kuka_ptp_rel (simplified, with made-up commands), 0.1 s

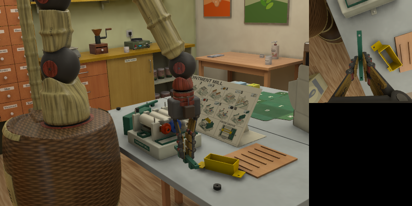R joints 46 1 44 108 0 26 54, 323 -304 798, 0 -1 -100, 98 -18 1, 13. Torso joints 145. Base. Camera -219 -1152 1254, 44 85 -28, 88 -47 -6

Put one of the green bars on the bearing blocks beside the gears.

PTP_REL {A1 -1.38, A2 -1.48, A3 -0.22, A4 0.56, A5 -0.23, A6 1.32, A7 5.67}
GRIP(0.0)
